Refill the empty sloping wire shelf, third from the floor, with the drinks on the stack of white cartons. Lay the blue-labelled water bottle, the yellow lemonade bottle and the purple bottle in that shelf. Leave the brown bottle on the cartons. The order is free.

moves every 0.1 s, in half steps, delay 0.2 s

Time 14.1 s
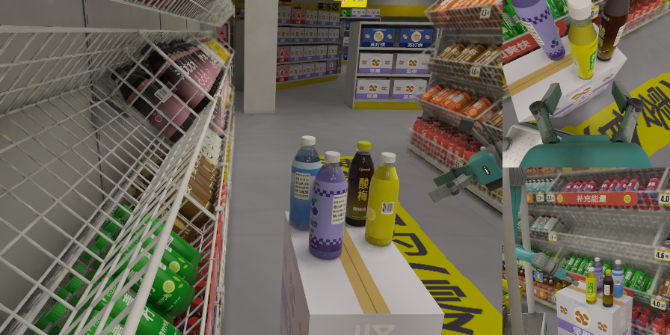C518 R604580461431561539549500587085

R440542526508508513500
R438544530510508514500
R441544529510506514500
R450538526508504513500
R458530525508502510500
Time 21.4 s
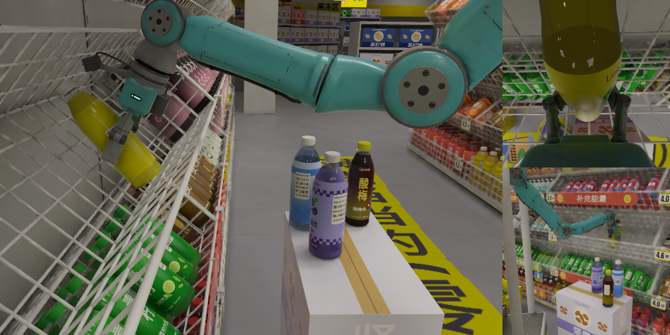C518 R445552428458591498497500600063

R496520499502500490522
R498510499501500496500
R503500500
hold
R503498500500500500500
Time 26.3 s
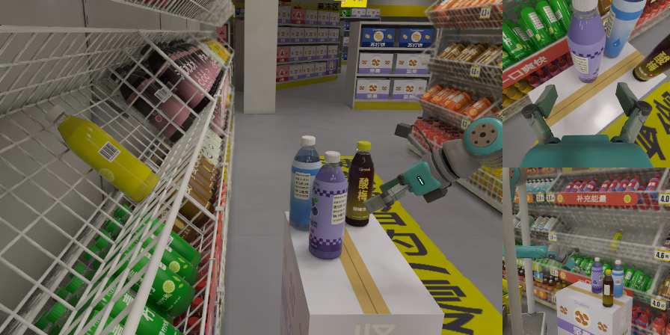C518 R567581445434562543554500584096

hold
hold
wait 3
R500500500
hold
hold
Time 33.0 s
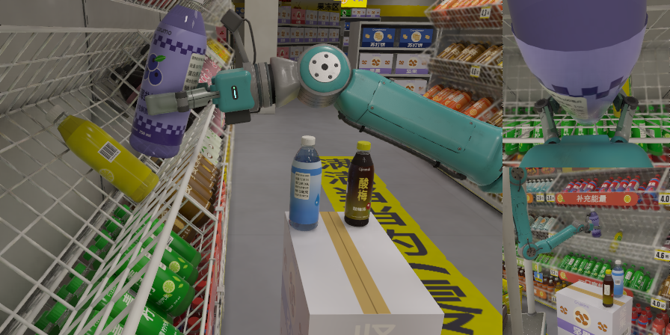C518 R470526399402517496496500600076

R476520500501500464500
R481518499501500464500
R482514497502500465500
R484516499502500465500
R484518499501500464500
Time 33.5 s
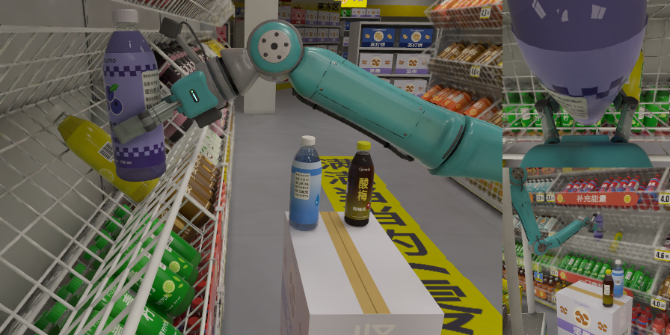C518 R460535399413549497496500600076

R484520499501500464500
R484520499502500465500
R484524499502500465500
R481526499502500465500
R478530500501500467500
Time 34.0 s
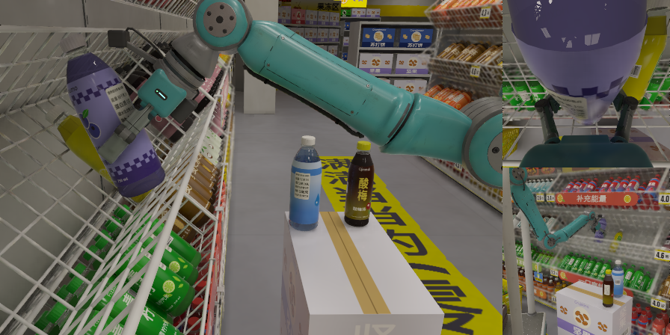C518 R455542399434575497496500600076

R478534500500500468500
R480536498499500473500
R481532499502500477500
R484524499501500484500
R490520498501500491520
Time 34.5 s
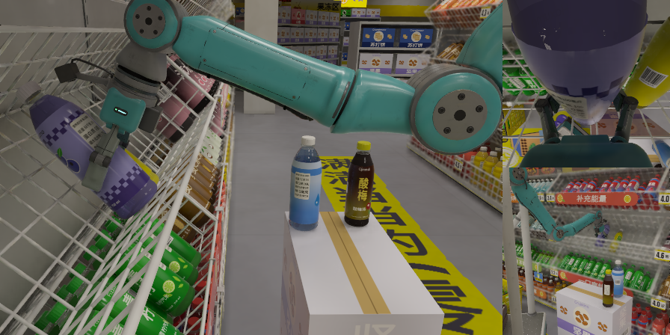C518 R449553398461592498496501600076

R497510500501500496500
hold
R504498501
hold
hold
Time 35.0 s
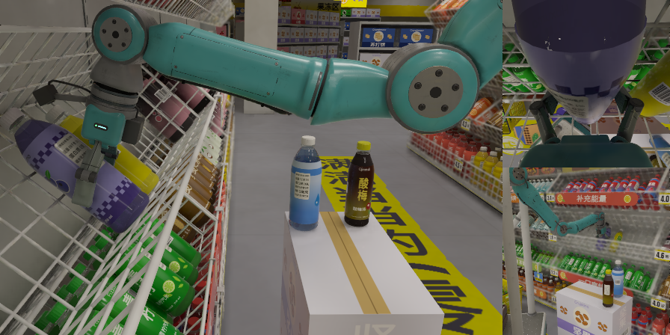C518 R445558398470595499496500600092

hold
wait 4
R504496501
hold
hold
hold
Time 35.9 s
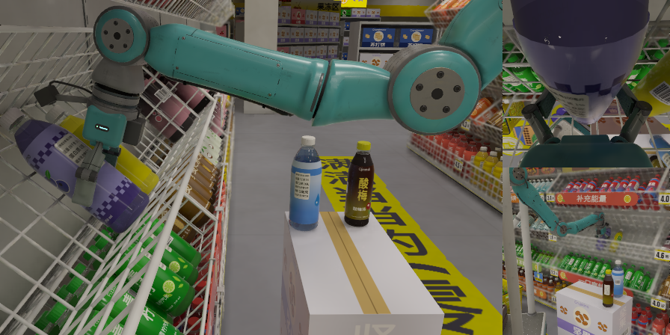C518 R446558398470595499496500600096

R512482501500500507500
R523466502499500516500
R538452502499500526500
R549444500500500532500
R559444500499500536500
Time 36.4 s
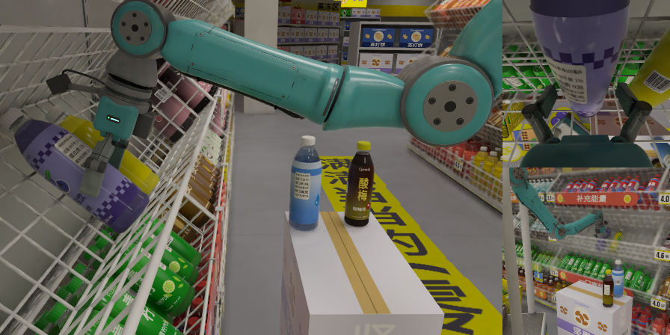C518 R449554399462593498496500600096

R567448503498500538500
R575444504498500535500
R583438504499500533500
R589436501499500529500
R594438502498500523500
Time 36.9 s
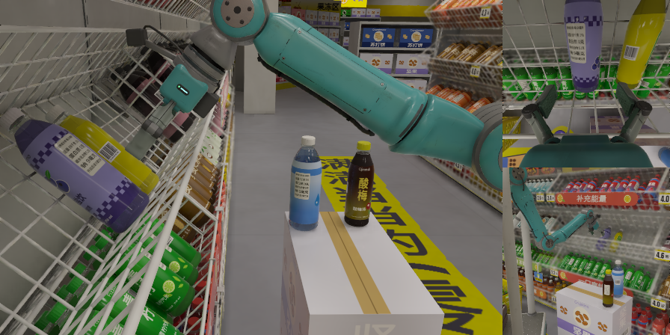C518 R467539399435576498497500600096

R597450502499498519500
R600462504500500514500
R594476509499510509500
R587486515499522504500
R585500528500532503500
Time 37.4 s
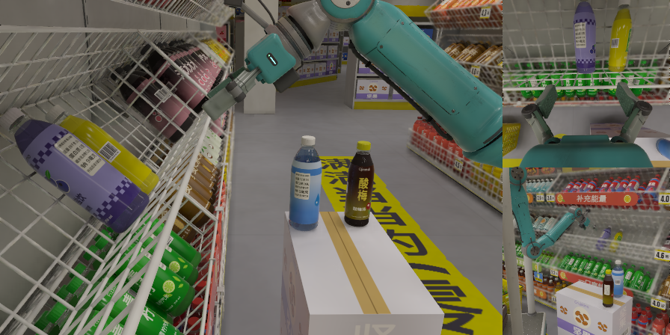C518 R492526400422563498498500600096

R587510543500536500500
R585522557500538500500
R581532569500538500500
R575540574500536500500
R568544577501536498500
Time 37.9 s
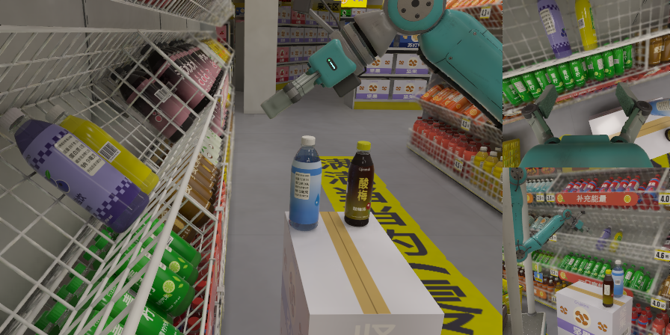C518 R515529411424561521528501596096

R564548579501534498500
R560552581501534498500
R556558581503534500500
R552560580502532501500
R547564579500532500500
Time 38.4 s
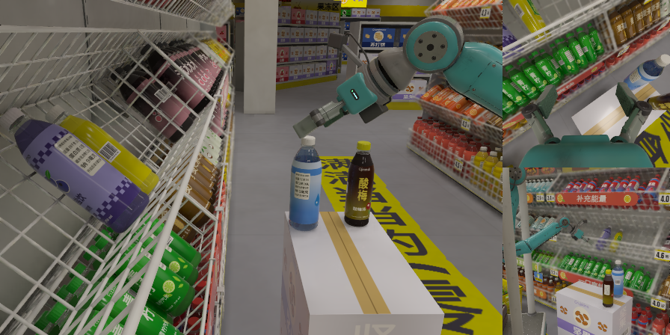C518 R532542433435562544556500583096

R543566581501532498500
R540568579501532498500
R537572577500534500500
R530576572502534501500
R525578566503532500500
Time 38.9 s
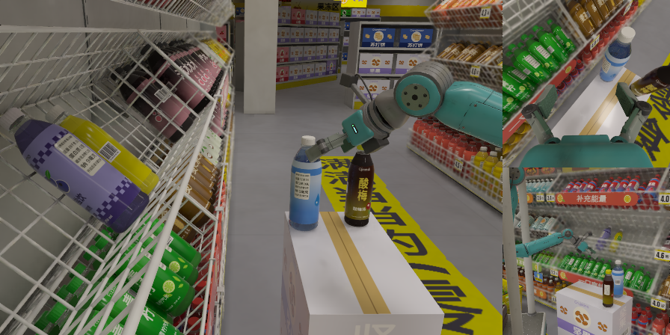C518 R544560454450562560577501564096

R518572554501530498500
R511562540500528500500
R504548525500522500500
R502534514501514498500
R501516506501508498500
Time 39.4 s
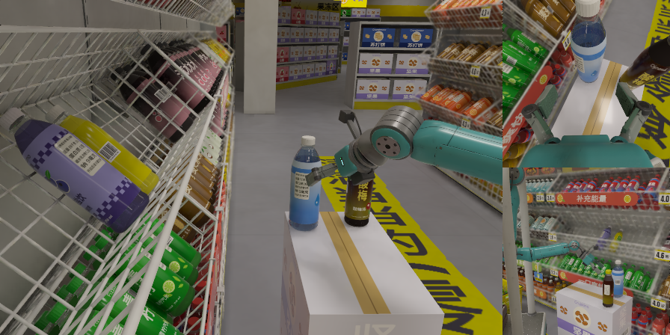C518 R549579469468562572591501541096

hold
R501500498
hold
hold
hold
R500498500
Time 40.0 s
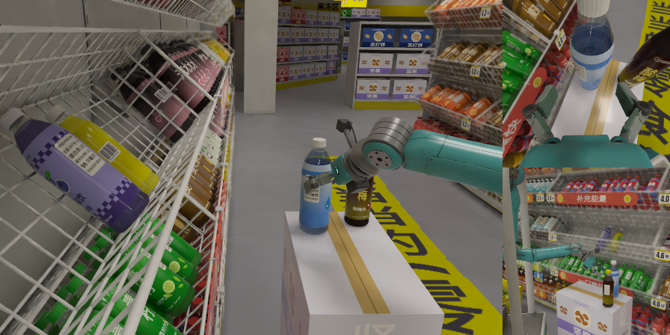C518 R549582470472562574593500536096

hold
hold
R501498498
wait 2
R500504503502506501500
R499514509505514503500
R494526523511518505500
R491538538517518504500
R490542549517514504500
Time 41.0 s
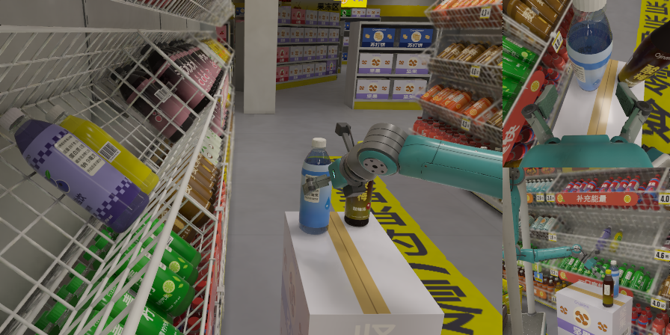C518 R548585472476559577596500530096

R489540554517510504500
R492534550515506503500
R493526541513502502500
R494518533509500501500
R496514527506500502460
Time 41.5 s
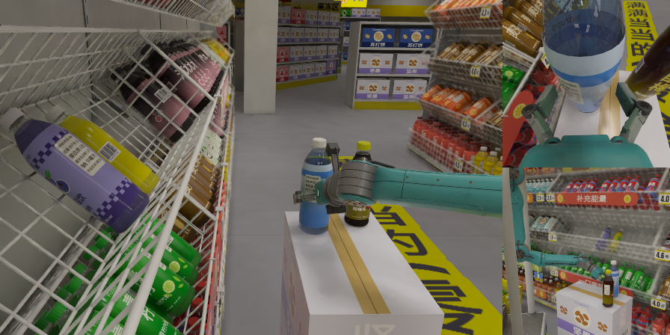C518 R545596485482546587598500520096

R500508514503500502460
R501502506502500501460
hold
R500496500
R500496500500500500460
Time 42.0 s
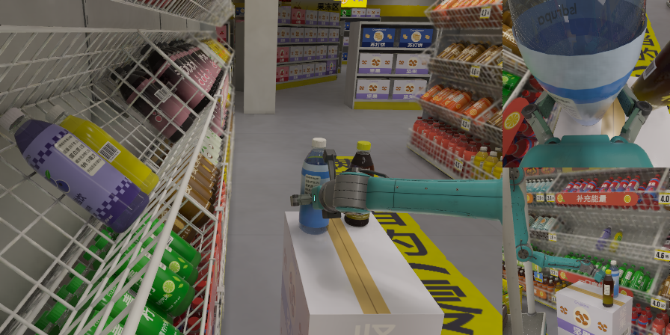C518 R544599490482542589598500520095

R500496500500500500460
R501498498500500500490
R500498500500500500490
R500498500500500500490
hold
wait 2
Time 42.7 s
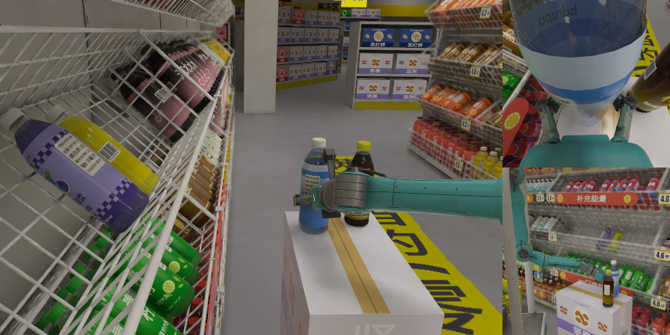C518 R544599490482542589598500520075

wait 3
R500476497500498500500
R496452495500494500500
R484426491502486501500
R475412483503478502500
R467406474503470502500
R459406471503464502500
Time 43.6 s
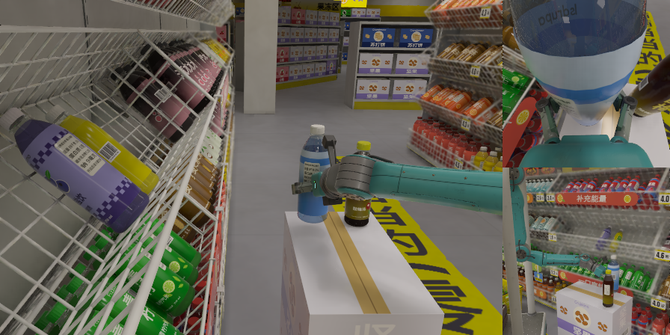C518 R542588489476543587596500527075

R456412469503464502500
R454418468505464503500
R454424468505462503500
R456426469503462502500
R456428469502462504500
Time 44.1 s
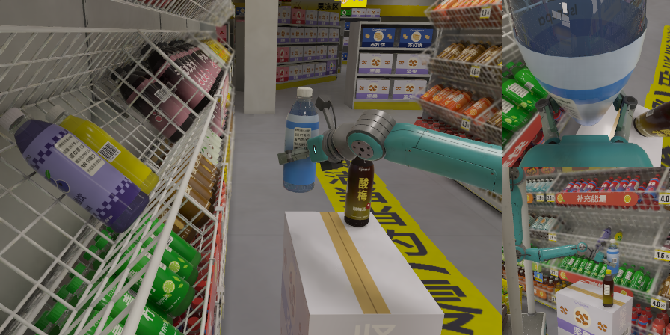C518 R531566481449540576583500556075

R456430469504462505500
R456430469504462505500
R457432467502464504500
R459434469502464504500
R459434471501462506500
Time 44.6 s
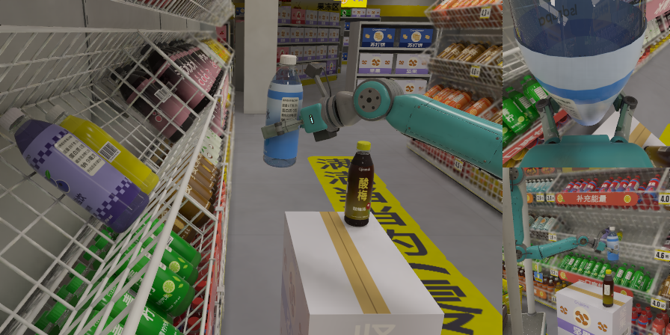C518 R518549472425537554558500581075

R459434471501462506500
R461434473503462507500
R464436475501462506500
R467434477501462506500
R469436481501466506500
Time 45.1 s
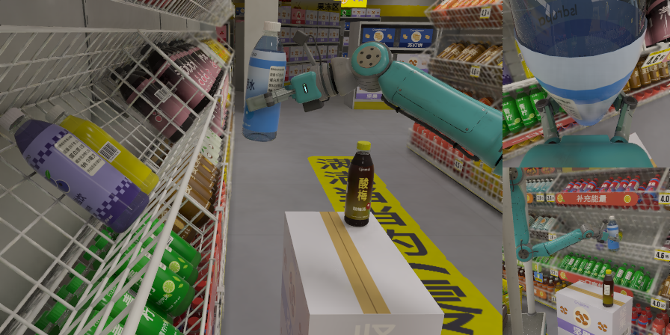C518 R507533465409532526527500596075

R473440486500468507500
R481448489498474506500
R489460495499480504500
R497476498
R500488500
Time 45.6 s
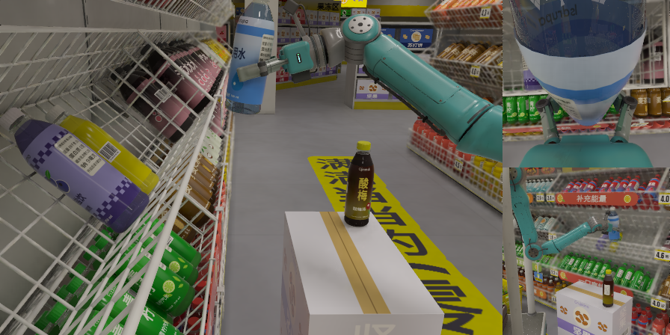C518 R500519460404527499499500600075

hold
hold
R481490496498500506500
R457486495498500513500
R436488494501502520500
R423494495501502520500
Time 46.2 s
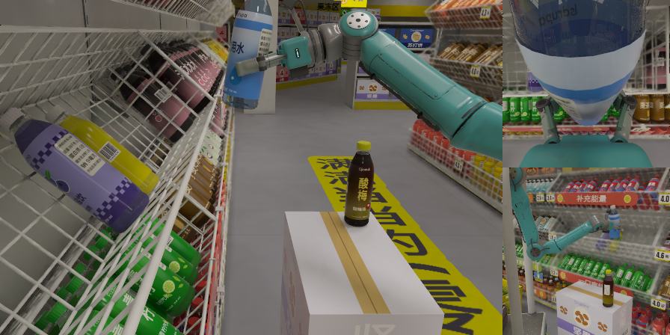C518 R498517460403525497497500600075

R413512495500502517500
R410528496
R417542496500502493500
R427544496499500480500
R443540497501500471500
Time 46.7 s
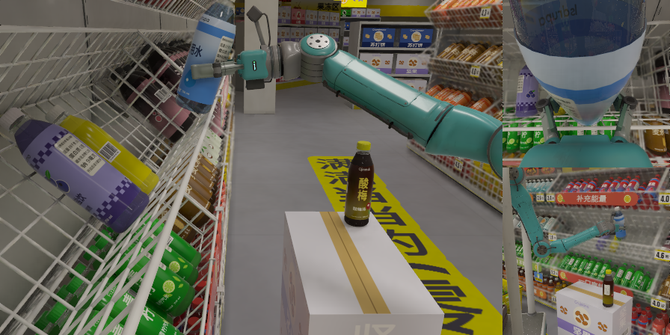C518 R476520459401510497497500600075

R458532497502500465500
R470524498502500462500
R476520500501500464500
R481516499502500465500
R483516500502502465500
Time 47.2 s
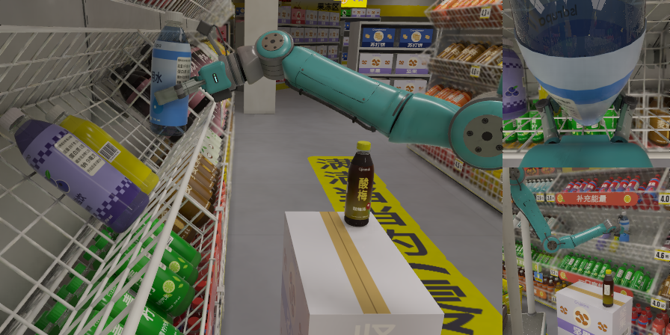C518 R461532459407537497497500600075

R483516500501502464500
R484518499501500464500
R484520499501500464500
R484522499501500464500
R484524499502500465500
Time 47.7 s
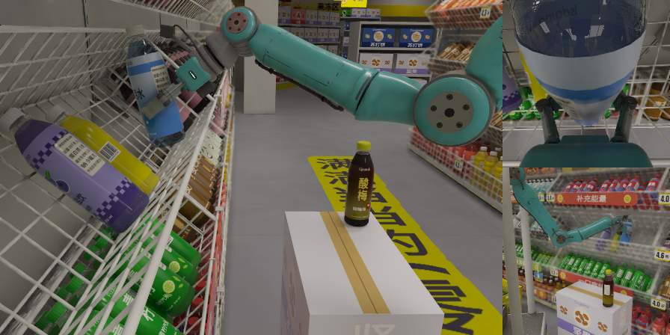C518 R455538459425566498498500600075

R481526499502500465500
R478532497501500467500
R478536500500500468500
R480536498501500471500
R481530499502500477500
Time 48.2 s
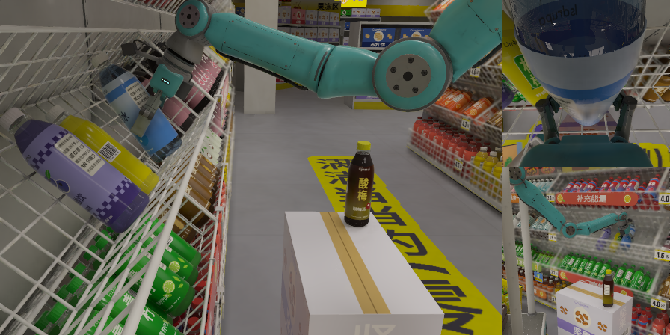C518 R449548459451587499498500600075

R486522500501500484500
R488518499501500491521
R497508498
R503500500500500500500
hold
